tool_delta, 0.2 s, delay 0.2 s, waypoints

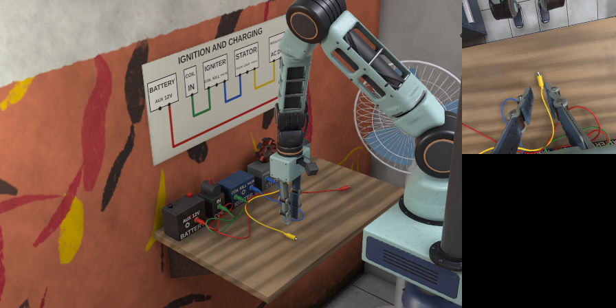R 112 912 1413, 0 100 0, -63 0 -77, 26. Base. Camera 986, -2 46 89, 100 5 0

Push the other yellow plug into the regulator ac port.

R501502501500500503500 B500500500
